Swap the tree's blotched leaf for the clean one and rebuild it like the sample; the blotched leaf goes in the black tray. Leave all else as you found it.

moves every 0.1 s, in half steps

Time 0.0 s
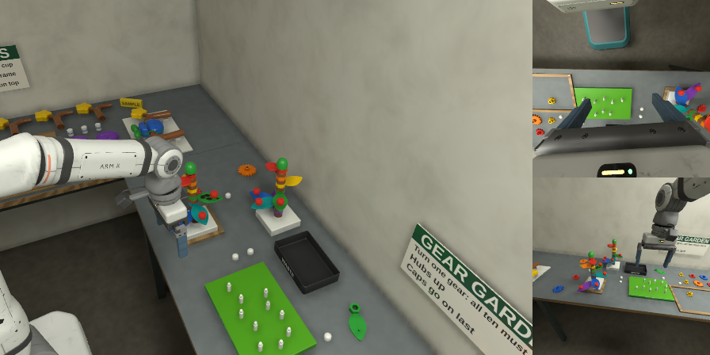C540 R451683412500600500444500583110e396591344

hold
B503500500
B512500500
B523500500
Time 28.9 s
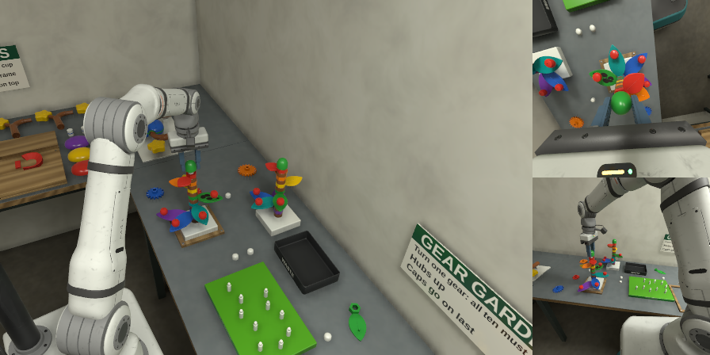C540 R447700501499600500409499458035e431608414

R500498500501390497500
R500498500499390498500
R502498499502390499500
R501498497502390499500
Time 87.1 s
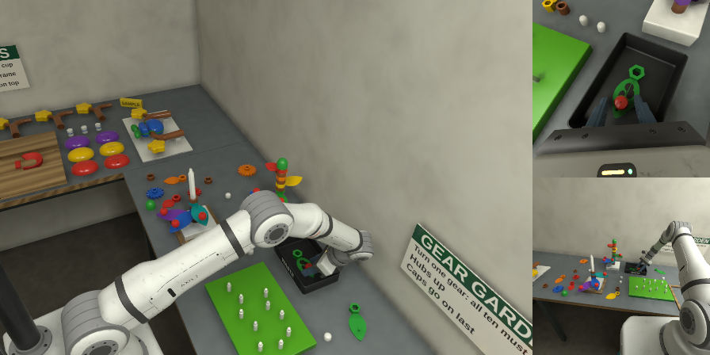C540 R542759454450581531553500585046e504654402

hold
R500498500500500500460
R500500500500500500460
R500500500500500500460
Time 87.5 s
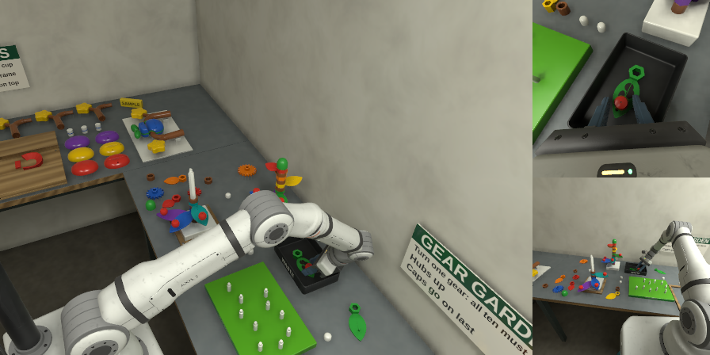C540 R542759454450581531553500585036e504654402

R499500498500500500464
hold
hold
hold
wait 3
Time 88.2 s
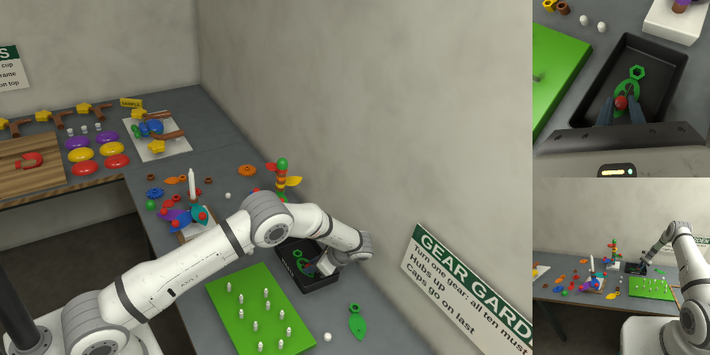C540 R542759454450581531553500585025e504654402

R500484500
R501466497500502500500
R511454483500504500500
R523456463500508500500
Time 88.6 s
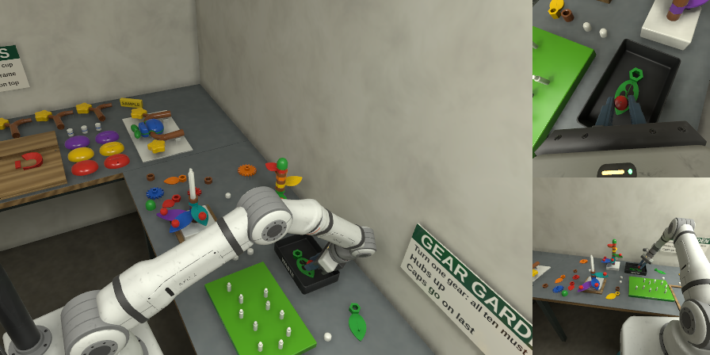C540 R543752452451581532555500584025e503650401

R543458435500514500500
R556464414500520500500
R565468400500522500500
R570478396500522500500
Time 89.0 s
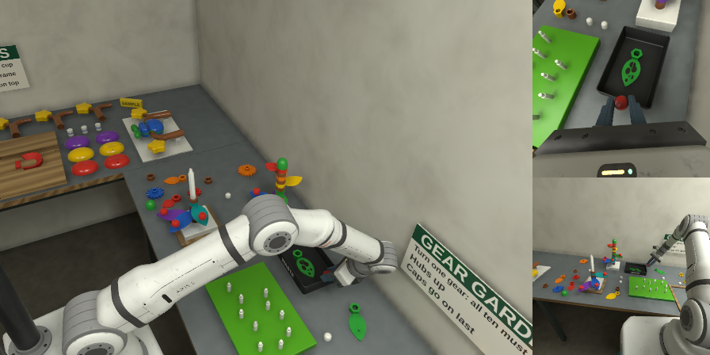C540 R554745435456581539566500575025e506646389

R571486395500522500500
R570494393500524500500
R569502394498524501500
R570508396498524501500
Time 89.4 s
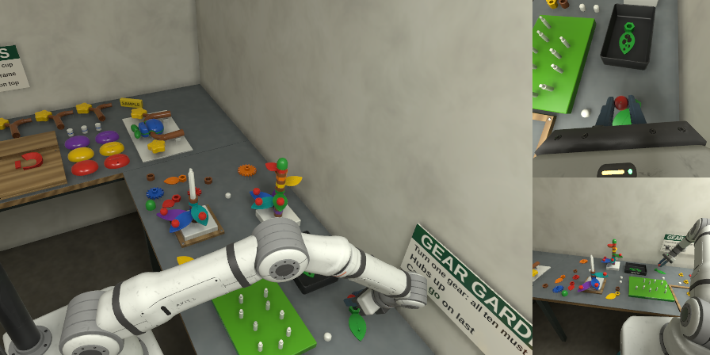C540 R567744416462581545576500565025e510648376

R568516401500522500500
R561522409500520500500
R544518434500514500500
R526510459499508498500
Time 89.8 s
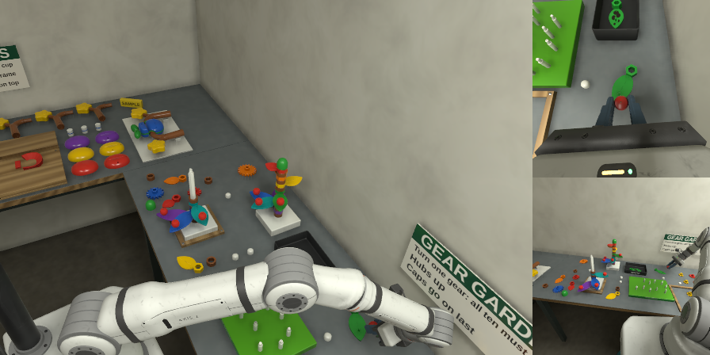C540 R580748397468581550584500554025e515656365

R513504482499504498500
R506502490
R503502496500502500500
hold
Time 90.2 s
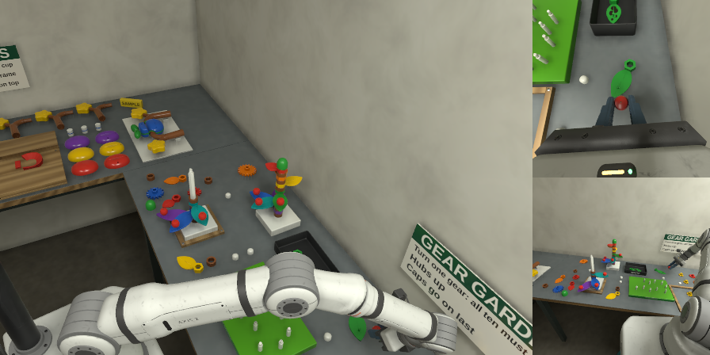C540 R581749395469581550585500552025e516658363

hold
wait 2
R491504509
R481510519
R468520533
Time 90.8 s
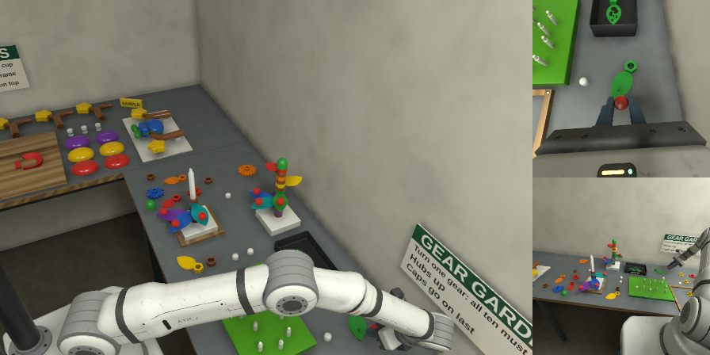C540 R579750397469581550585500552025e515656364

R464524539
R469532532
R482532518
R494530505
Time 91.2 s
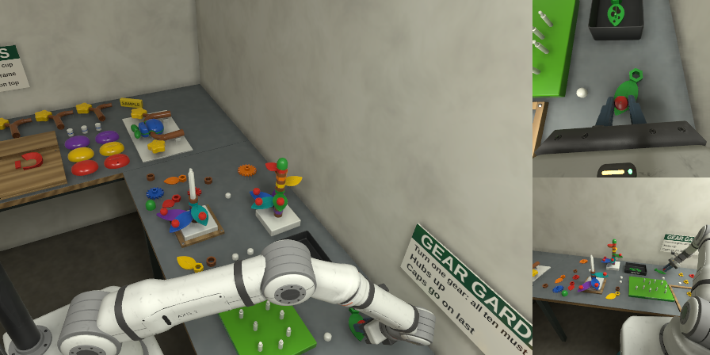C540 R573756403469581550585500552025e514655367

R499522503
R500518500
R499516498
hold
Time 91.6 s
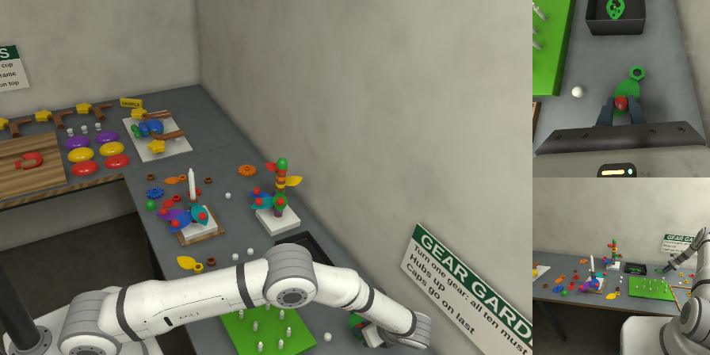C540 R573760403469581550585500552025e515657368

R500502500500500500521
hold
hold
hold
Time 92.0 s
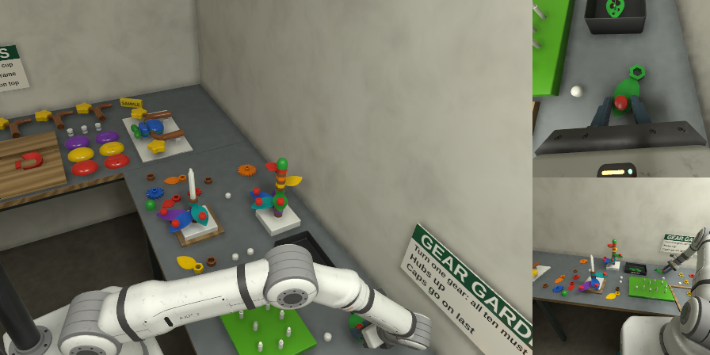C540 R573760403469581550585500552036e515658368

hold
R500498500
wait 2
R500482500
R499464503
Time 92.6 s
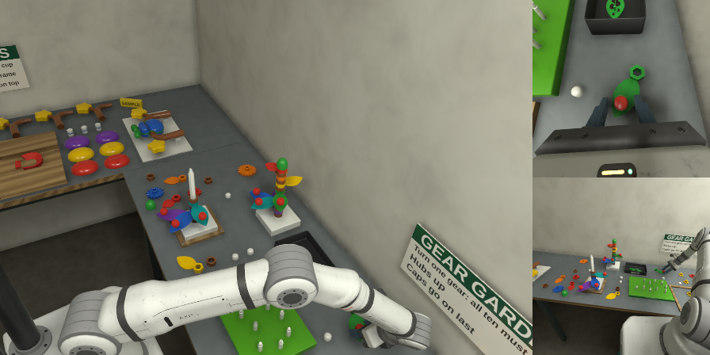C540 R573759403469581550585500552046e515657368

R499444516
R498444535500502500500
R499470562500504500500
R498504578500504500500
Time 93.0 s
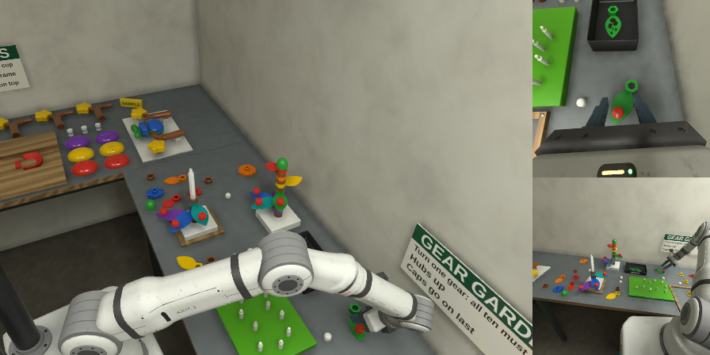C540 R573750410470581550586500551046e512651371

R500522568
R499520546500502500500
R499510523
R499504512
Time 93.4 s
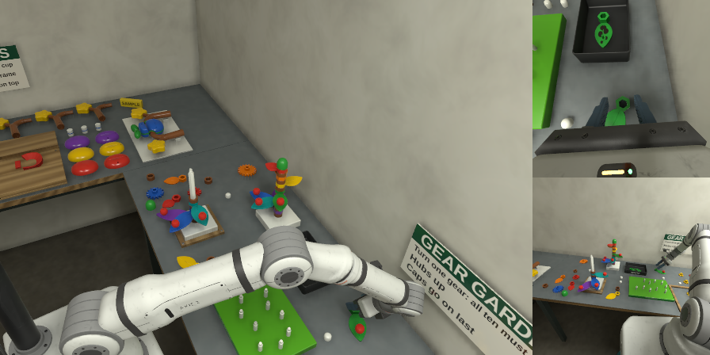C540 R573753420471581551587500550046e513654377

R501502506
R501502502
hold
hold
hold
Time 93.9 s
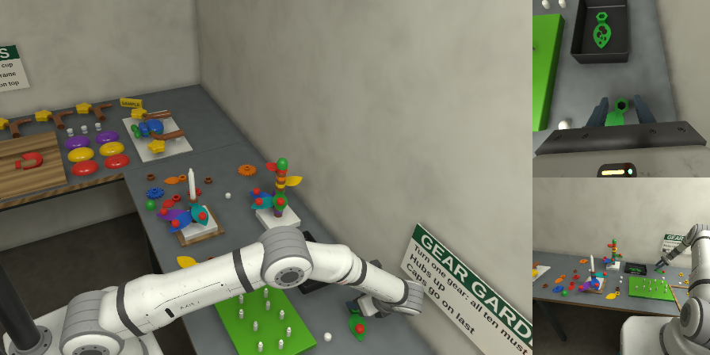C540 R573754421471581551587500550046e513655377

R499514498
R499528498
R499534498
R500530500
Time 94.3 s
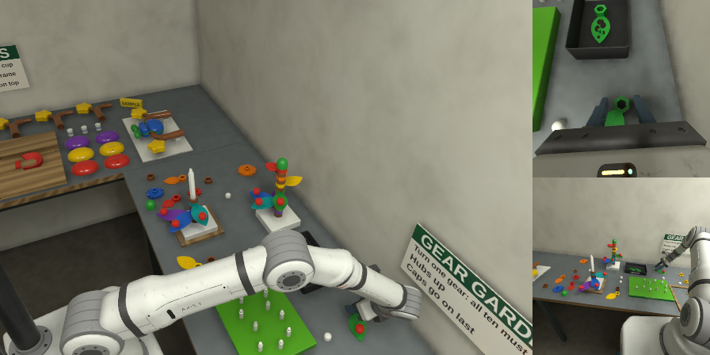C540 R573759421471581551587500550046e514657377

R500520500
R500512500
hold
hold
R500500500500500500460
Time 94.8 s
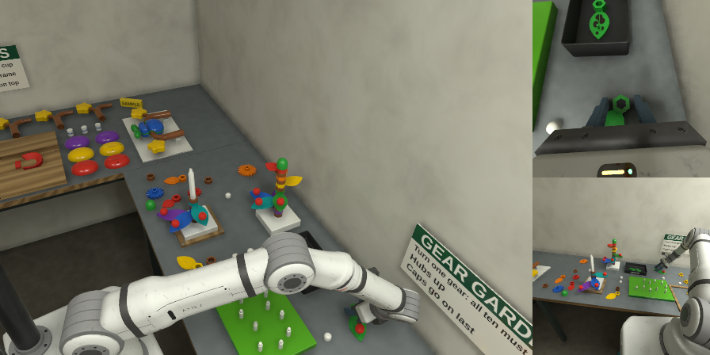C540 R573761421471581551587500550046e515659377

R500500500500500500460
R500500500500500500460
R499498498500500500461
hold
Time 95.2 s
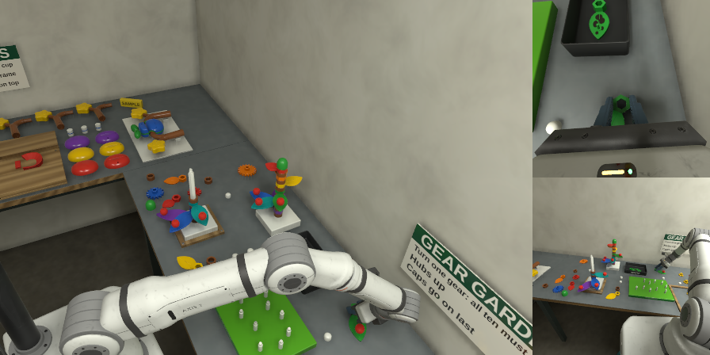C540 R573761421471581551587500550029e515660377

hold
R500500500
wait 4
R500484500
R495466503500498500500
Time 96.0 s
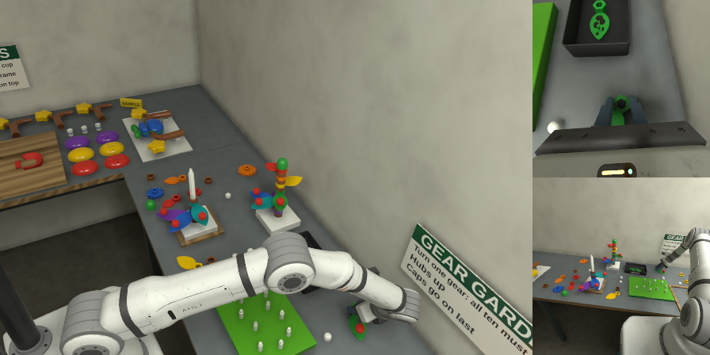C540 R573759421471581551587500550028e515659377

R476452515500492500500
R451450528500484500500
R428448544500476500500
R411444554500470500500
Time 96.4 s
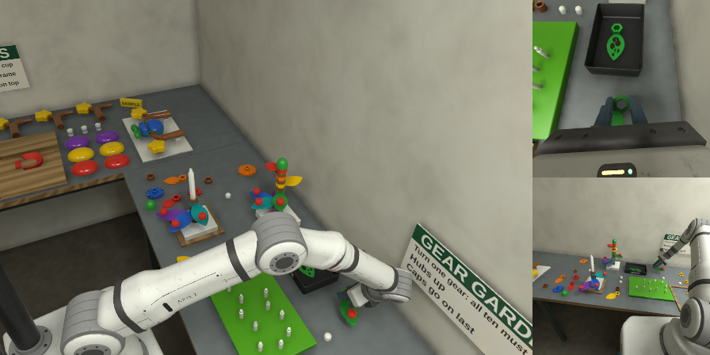C540 R563749427465581547580500560028e510649380

R401442561501468502500
R400442559501466502500
R400444559500466500500
R400444559500466500500
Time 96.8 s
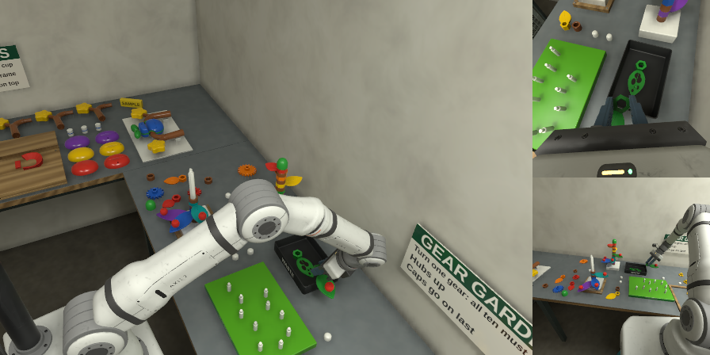C540 R545739438456581539566499575028e500636389

R400444559498466501500
R402444558499466503500
R405444559501468502500
R403442560501468502500
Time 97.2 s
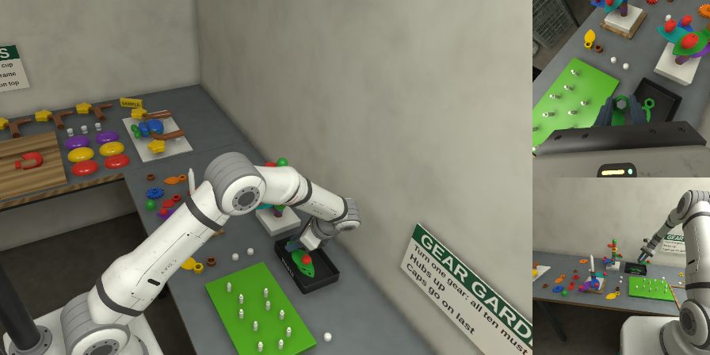C540 R523727452448581526545500589028e488626397

R402442558500466500500
R402444558500466500500
R404444557500466500500
R405442559501468502500
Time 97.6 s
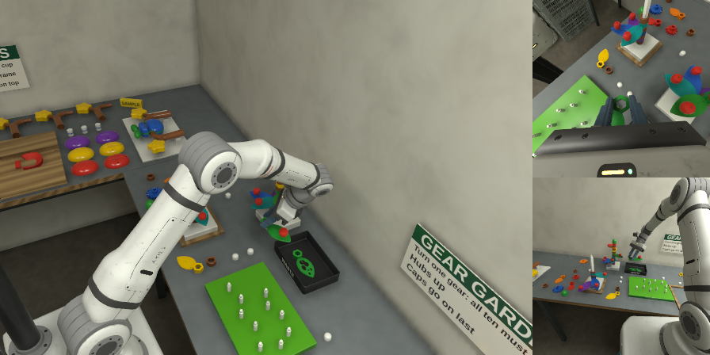C540 R503715464443581513522500597028e476620404

R405444559501468502500
R405448559500466500500
R403452560500466500500
R401454561500466500500
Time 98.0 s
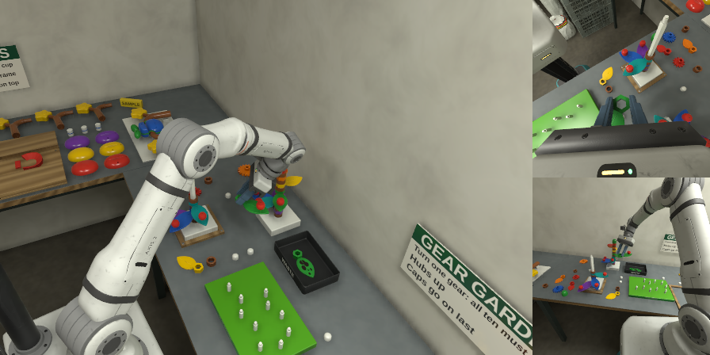C540 R484705476442581499499500600028e465616410

R399458562499466503500
R399462562499464503500
R399468562501464502500
R400472564500464500500
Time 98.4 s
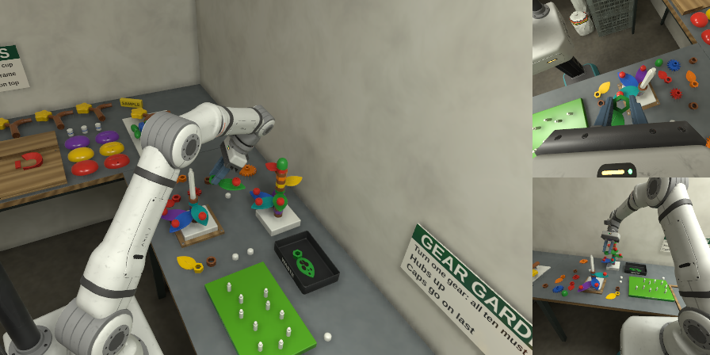C540 R464698488443581485474500597028e455618419

R404476562500466500500
R410482556500470500500
R435488541501478502500
R460492523501486502500
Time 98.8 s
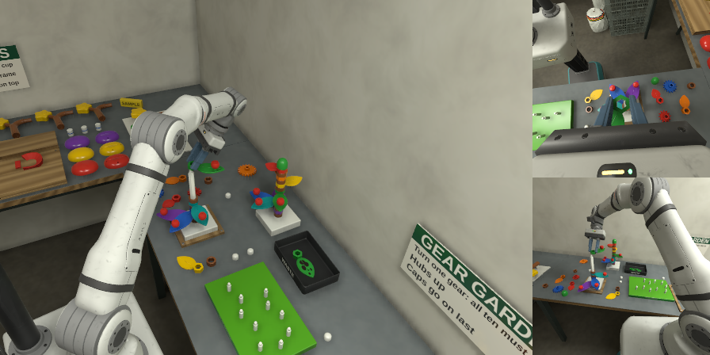C540 R448694499447581474456500590028e447623428

R481496512
R490498507500496500500
hold
hold
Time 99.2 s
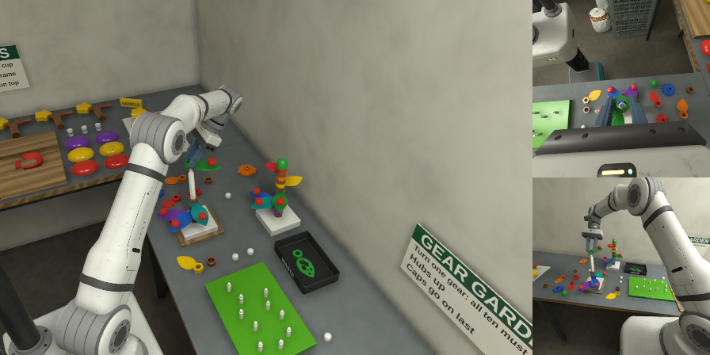C540 R446694500448581472454500589028e446624430

hold
hold
hold
R500510500
R503522501500498500500
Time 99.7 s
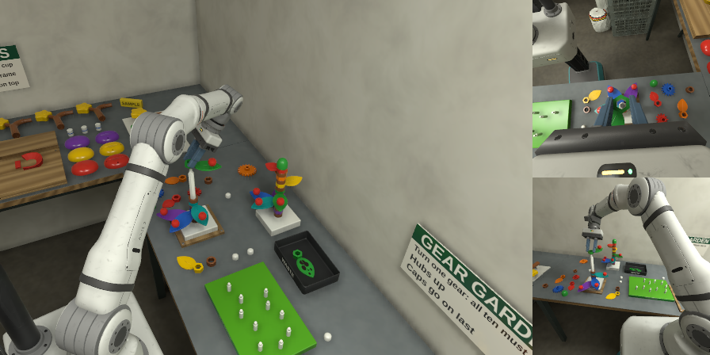C540 R446695500448581473454500589028e446624430

R503534501
R501538502
R499542498
R499550498
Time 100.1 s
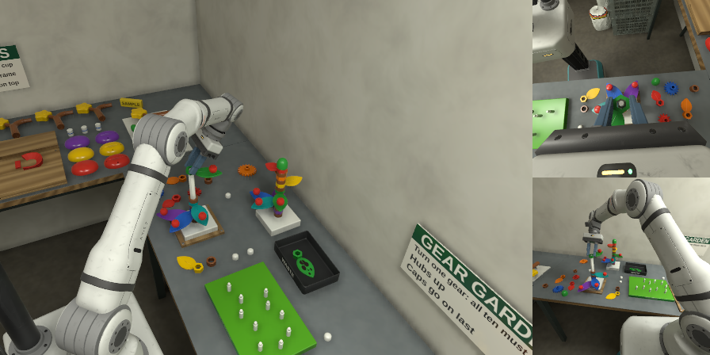C540 R446701500448581472453500588028e447627432

R500568500
R501584502
R501592502
R502584499
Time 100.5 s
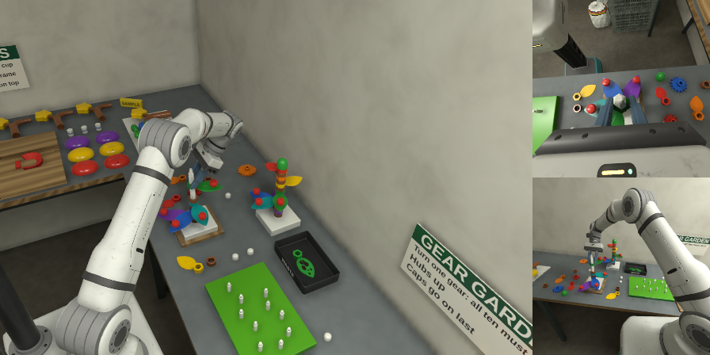C540 R446718500448581472453500588028e448632436

R502560499
R502536499
R500514500
R500504500502500499518
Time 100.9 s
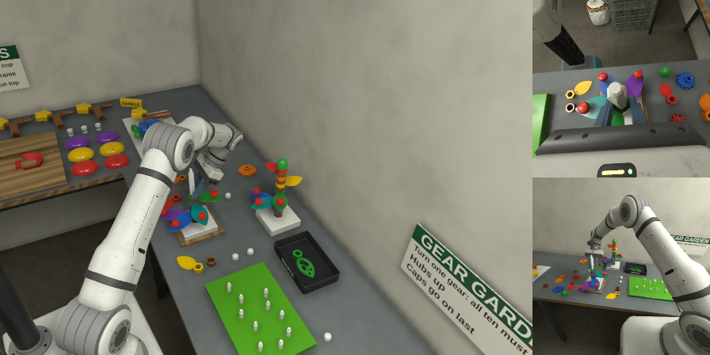C540 R446727500448581472453500588028e449635438

hold
R502500499500500500500
hold
hold
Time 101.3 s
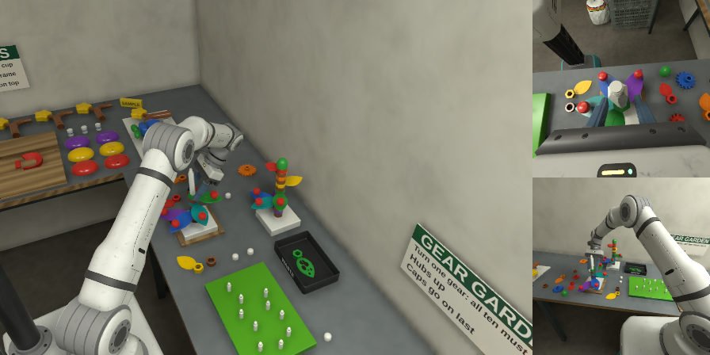C540 R446727500448581472453500588046e449635438

hold
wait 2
R497482499
R495462496500496500500
R483440477503476496500
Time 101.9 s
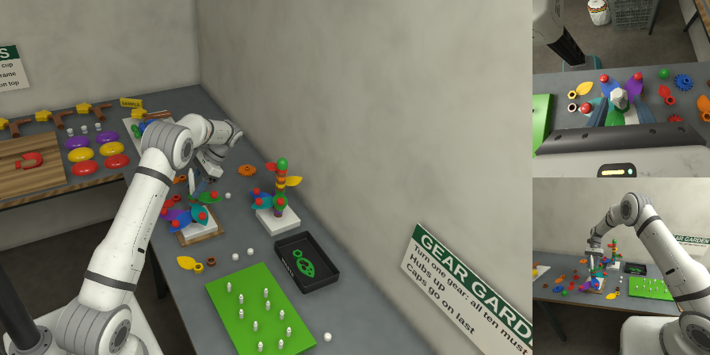C540 R446722499449581471451500587046e448634437

R469428458505454493500
R452426448508426489500
R442432449511406490500
R438456472511394492500
